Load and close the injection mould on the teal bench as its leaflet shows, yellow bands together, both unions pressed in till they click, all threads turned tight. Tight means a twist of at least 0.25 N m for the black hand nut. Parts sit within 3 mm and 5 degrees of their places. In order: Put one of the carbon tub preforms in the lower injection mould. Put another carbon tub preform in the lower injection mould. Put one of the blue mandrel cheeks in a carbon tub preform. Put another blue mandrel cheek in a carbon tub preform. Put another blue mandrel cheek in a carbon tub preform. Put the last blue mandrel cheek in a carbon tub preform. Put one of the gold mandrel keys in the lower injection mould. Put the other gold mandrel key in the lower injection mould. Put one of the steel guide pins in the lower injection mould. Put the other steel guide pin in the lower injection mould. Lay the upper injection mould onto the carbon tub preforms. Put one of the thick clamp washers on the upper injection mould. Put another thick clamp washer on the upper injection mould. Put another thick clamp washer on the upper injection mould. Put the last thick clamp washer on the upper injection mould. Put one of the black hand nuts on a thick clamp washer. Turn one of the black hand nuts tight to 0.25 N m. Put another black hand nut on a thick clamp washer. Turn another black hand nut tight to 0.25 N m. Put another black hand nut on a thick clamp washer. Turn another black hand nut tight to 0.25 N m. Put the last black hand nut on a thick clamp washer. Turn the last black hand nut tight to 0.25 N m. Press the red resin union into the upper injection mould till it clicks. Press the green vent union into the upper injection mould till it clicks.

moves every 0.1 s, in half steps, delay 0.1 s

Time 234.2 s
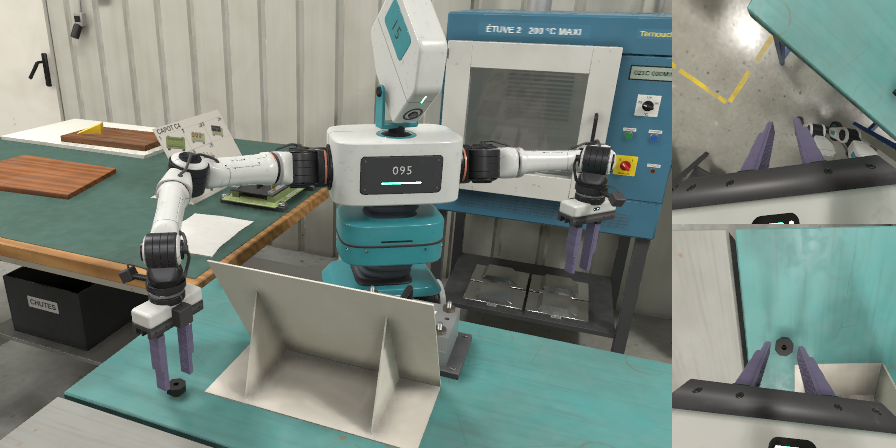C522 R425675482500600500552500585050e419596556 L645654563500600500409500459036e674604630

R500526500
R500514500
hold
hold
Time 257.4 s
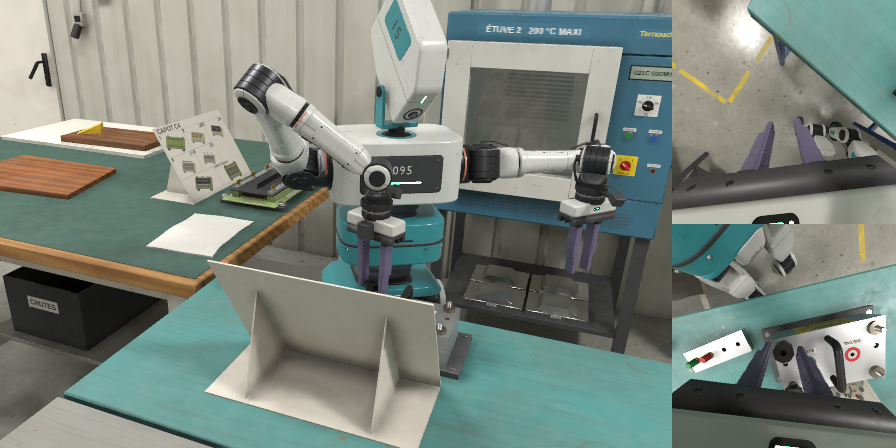C522 R522658545500600500580500440046e459550555 L645654563500600500409500459036e674604630

R500500500500386500500e479532479
R500500498500386500500
R500500500500388500500
R500500500500388500500
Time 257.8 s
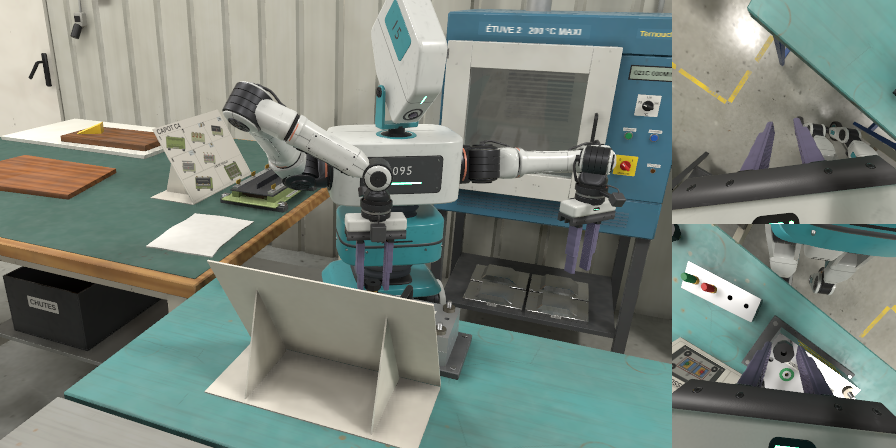C522 R522658545500600500598500521046e454558549 L645654563500600500409500459036e674604630

R500500500500386500500e487528483
R500500500500386498500
R500500500500386498500
R500500500500388500500e493524488
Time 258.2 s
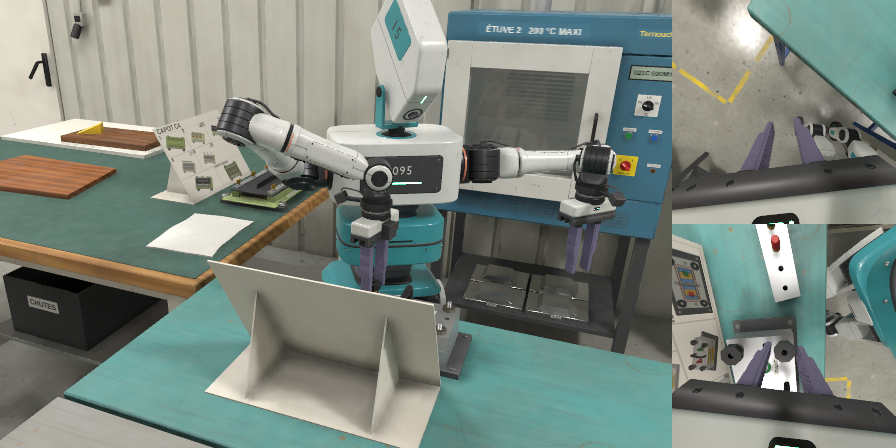C522 R522658545500600500548500588046e451565545 L645654563500600500409500459036e674604630

R500500500500388500500
R500500500500386500500
R500500500500386500500e494524490
R500500500498388500500
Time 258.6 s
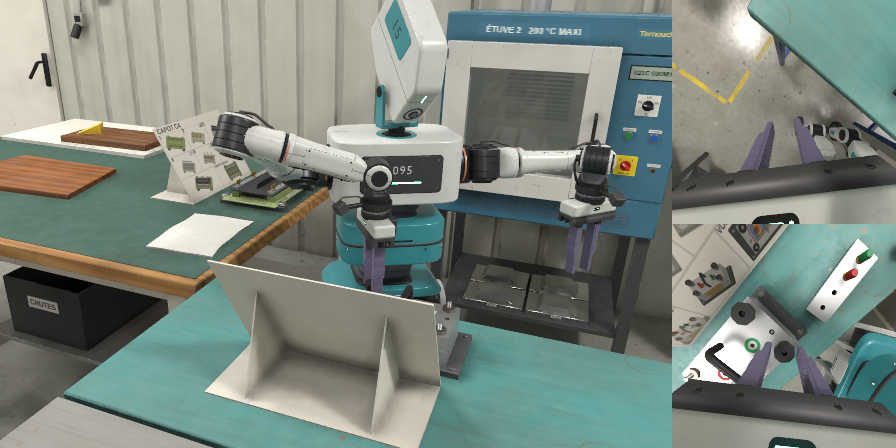C522 R522658545500600500465500594046e449571543 L645654563500600500409500459036e674604630

R500500500498388500500
R500502500500386500500e496520492
R500502500500386500500
R500500500500388500500
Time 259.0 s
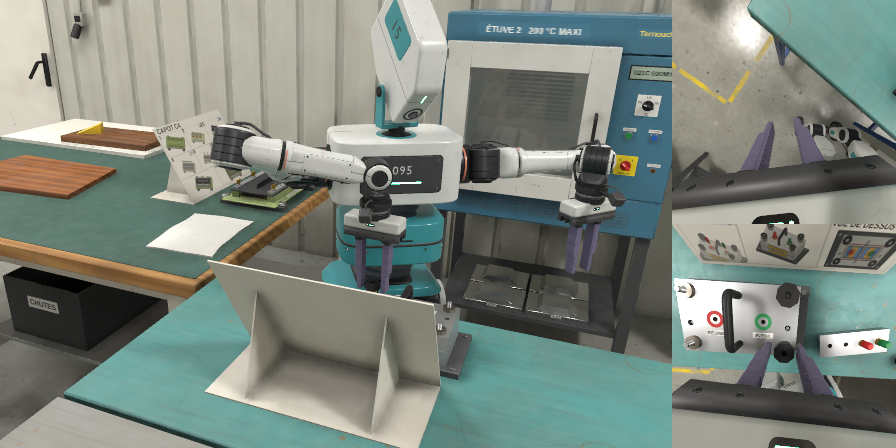C522 R522658545501600500406501535046e448576541 L645654563500600500409500459036e674604630

R500500500500388502500e500520492
R500500498500412502500
R500500500500456500500
hold
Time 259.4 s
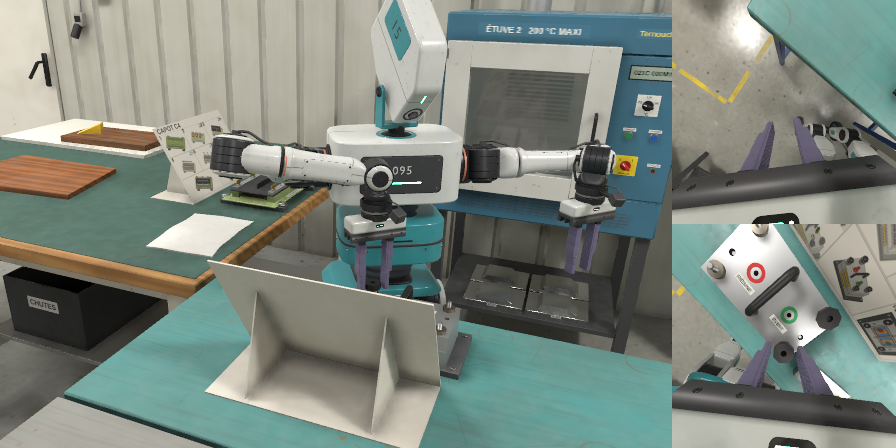C522 R522658545500600500409500459046e448580539 L645654563501600500409500459036e674604630

hold
hold
R500500500500502500476
hold
R500500500500500500500
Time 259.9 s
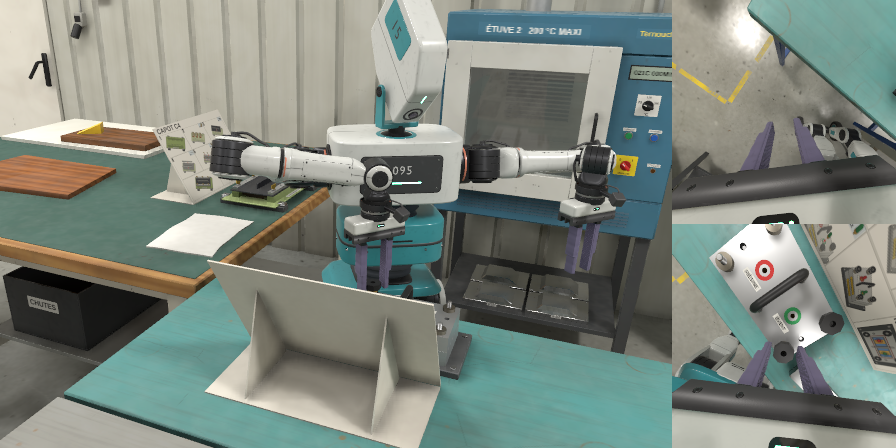C522 R522658545500600500411500455046e447581539 L645654563500600500409500459036e674604630

hold
hold
hold
R500500500500526500500
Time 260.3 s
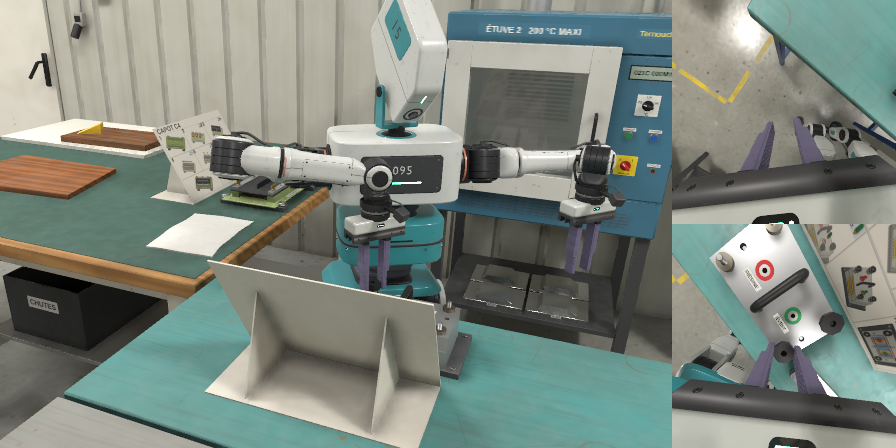C522 R522658545501600500411501455034e447581539 L645654563501600500409500459036e674604630

R500500500500572500500e506486504
R500500500500602500500
R500500500500612500500e504476508
R500500500500614500500
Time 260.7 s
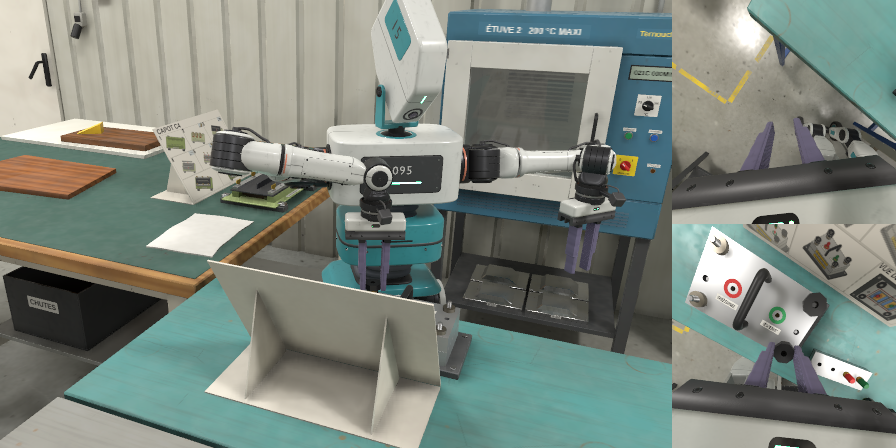C522 R522658545501600500400501510034e448578540 L645654563501600500409500459036e674604630

R500500500500612500500e506476508
R500500500502612500500
R500500500502614500500e506474510
R500500500502614500500
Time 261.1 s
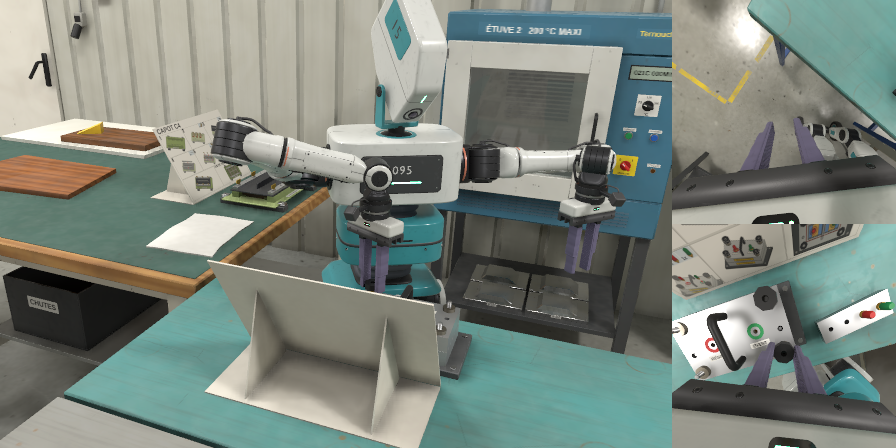C522 R522658545500600500442500581034e448573542 L645654563501600500409500459036e674604630

R502500500502614500500
R502500500500614500500e507472512
R502500500500614500500
R502500498502614500500
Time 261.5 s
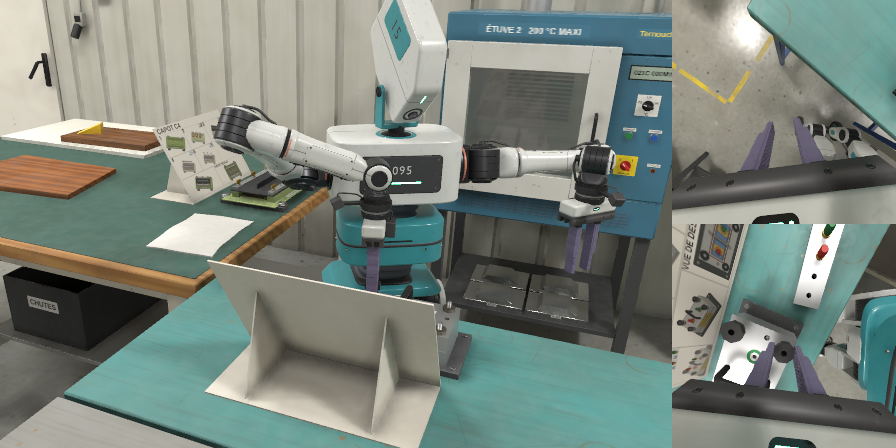C522 R522658545500600500524500597034e450567544 L645654563501600500409500459036e674604630

R502500498500614498500e509470514
R502500498500612498500
R500500498500612498500e513468521
R500500498500614498500
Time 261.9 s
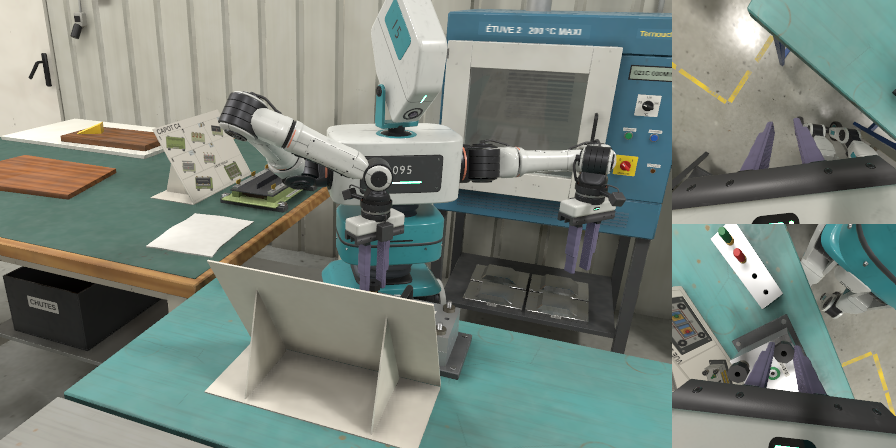C522 R522658545500600500589500546034e453561547 L645654563501600500409500459036e674604630

R500500498500614498500
R500500498500614500500
R500500498500614500500e523462527
R500500498500614498500
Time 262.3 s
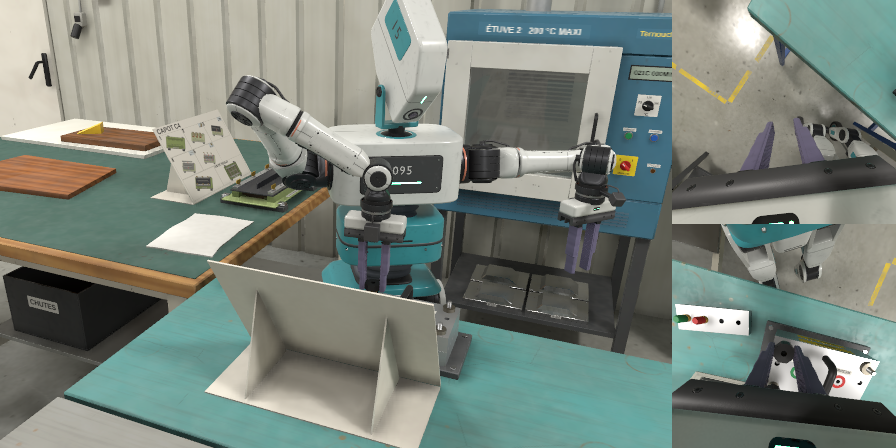C522 R522658545500600500593500463034e457554552 L645654563501600500409500459036e674604630

R500500498500612500500
R500500498500586500500
R500500498500542500500
hold
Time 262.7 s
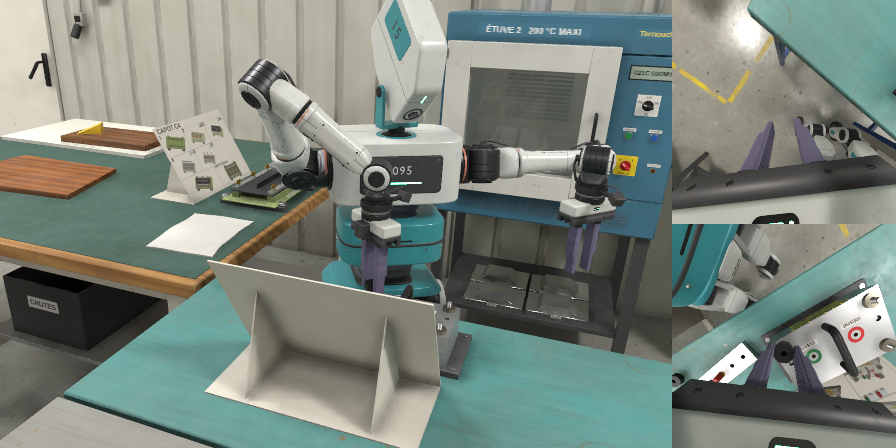C522 R522658545500600500546500411034e462547557 L645654563501600500409500459036e674604630

hold
R498500498500500500512
hold
hold
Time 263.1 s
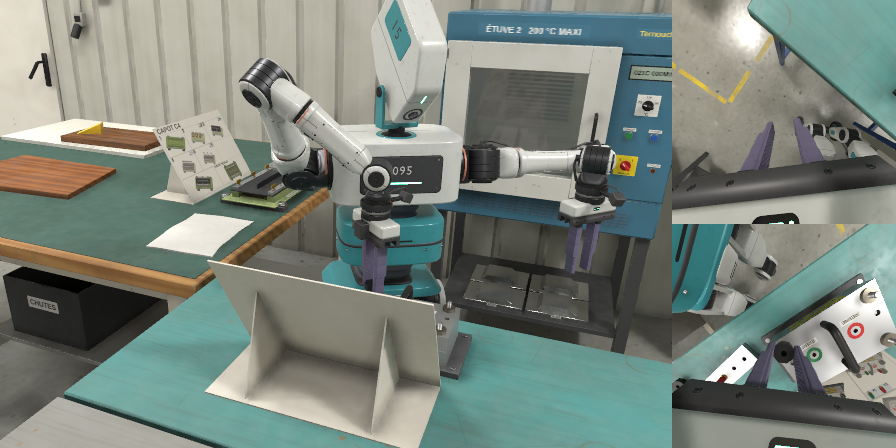C522 R522658545500600500544500410034e463546558 L645654563500600500409500459036e674604630

hold
hold
hold
R500500502500490500500
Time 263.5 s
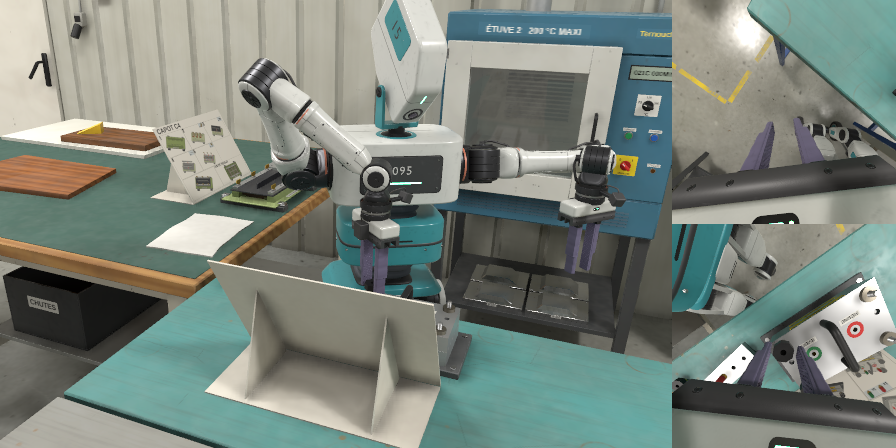C522 R522658545500600500544500410046e462547558 L645654563501600500409500459036e674604630

R500500502500452500500
R500500500500410500500
R500500500500390500500
R500500500500386500500e475534475
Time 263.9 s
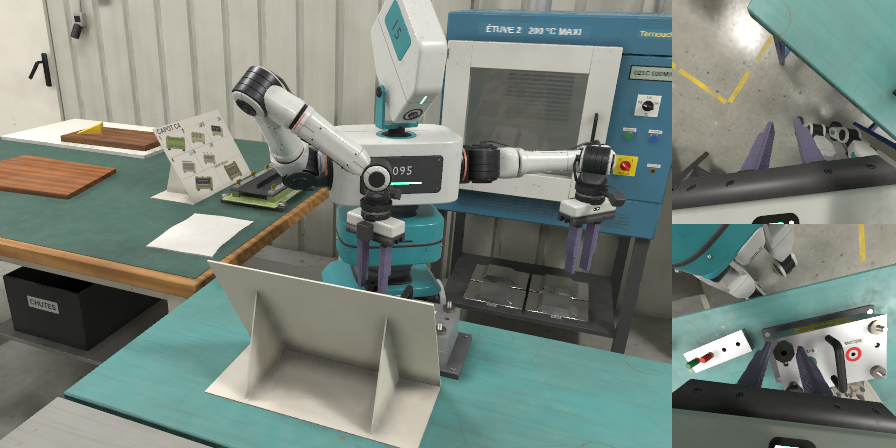C522 R522658545500600500580500440046e459550555 L645654563500600500409500459036e674604630

R500500500500386500500
R502500500500388498500
R502502500500388498500e483532479
R500502500500386500500
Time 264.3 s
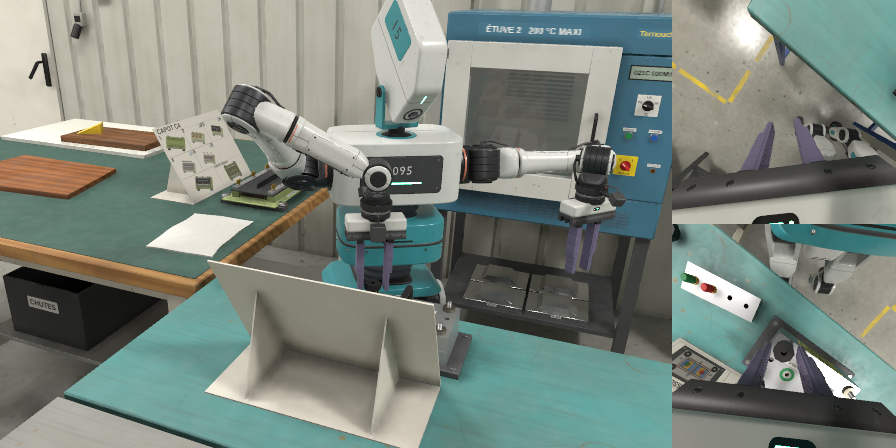C522 R522658545501600500598499520046e454558549 L645654563500600500409500459036e674604630

R500500500498386500500
R500500500498388500500
R500500500500388500500e491526488
R500500500500388500500
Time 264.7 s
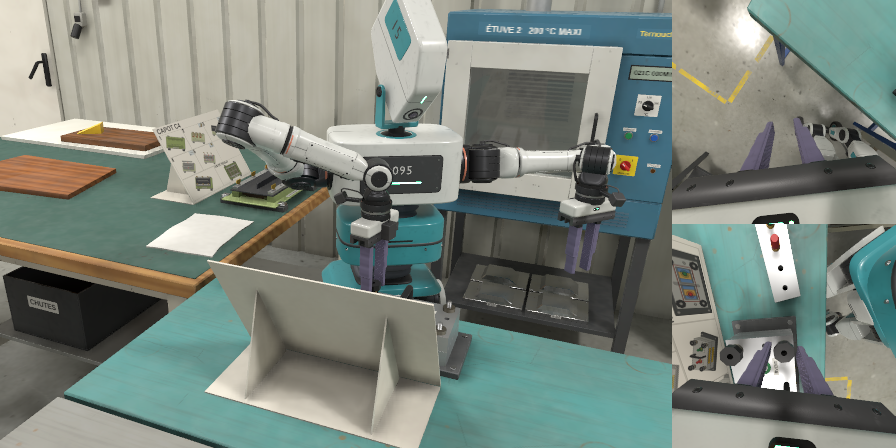C522 R522658545500600500548500587046e451565545 L645654563501600500409500459036e674604630

R500500500500386500500
R500500500500386500500e493524490
R500500500500388500500
R500500500500388500500
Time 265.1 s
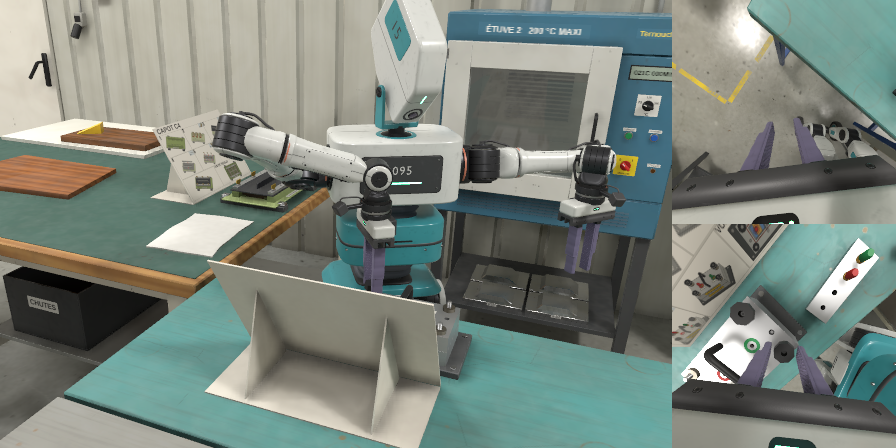C522 R522658545501600500466500594046e449571543 L645654563501600500409500459036e674604630

R498500500500386500500e496522492
R500500500500386500500
R502500500500386500500
R500502500500388502500e498522490
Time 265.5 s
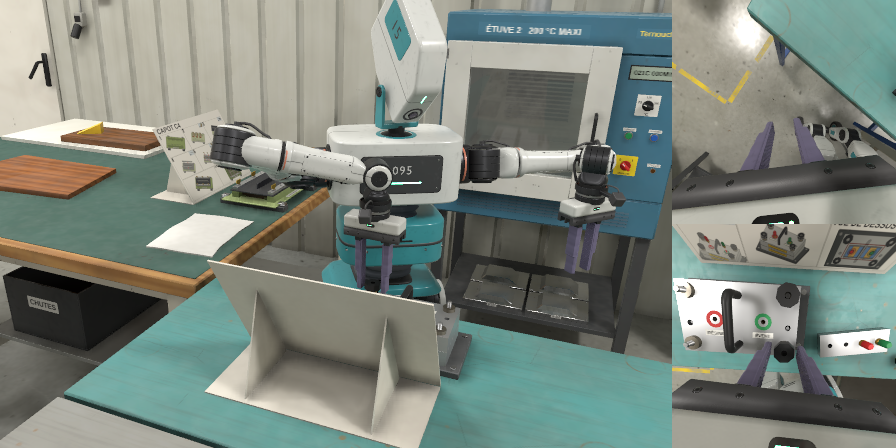C522 R522658545501600500406501535046e448576541 L645654563501600500409500459036e674604630

R500500500498388500500
R500500500498394500500e498514496
R498500500500434500500
R500500500
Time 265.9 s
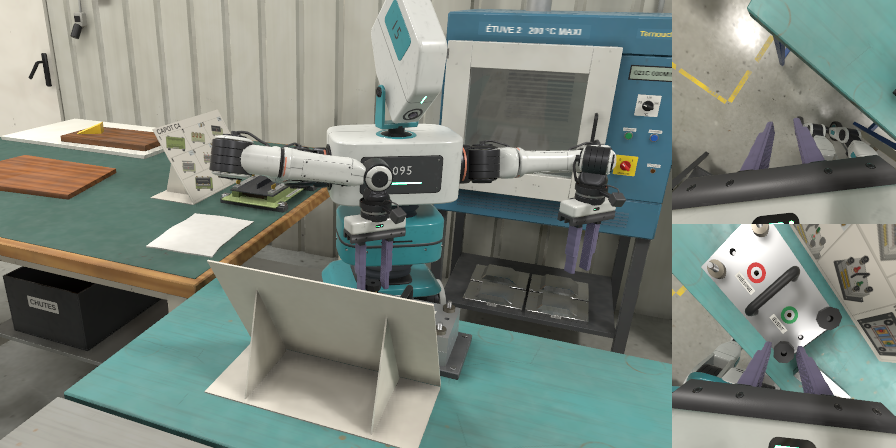C522 R522658545501600500409500459046e447580539 L645654563501600500409500459036e674604630

hold
R500500500500500502500
R500500500
R500500500500500500500
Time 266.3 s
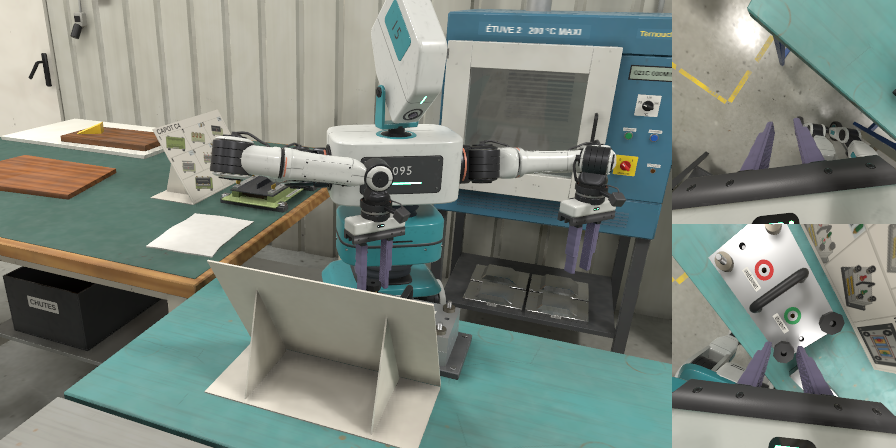C522 R522658545500600500411500455046e447581539 L645654563501600500409500459036e674604630

R500500500500500498476
hold
hold
hold
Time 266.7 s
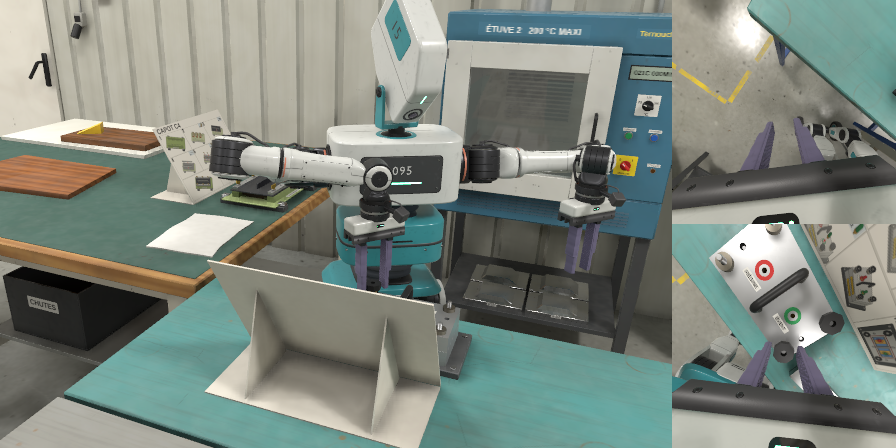C522 R522658545501600500411501455045e447581539 L645654563501600500409500459036e674604630

hold
hold
R500500500500508502500
R500500500500548502500
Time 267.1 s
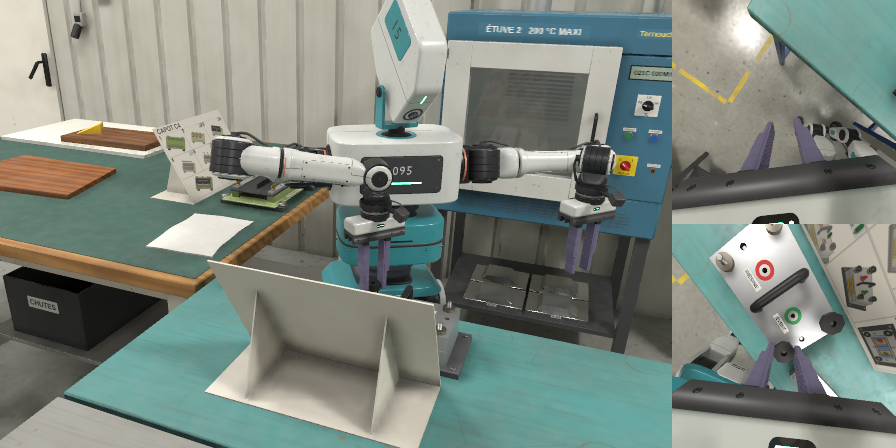C522 R522658545501600500410501456034e447581539 L645654563501600500409500459036e674604630

R500500500500590500500e504480506
R500500500500608500500
R500500500502612500500
R500500500502614500500e506476508
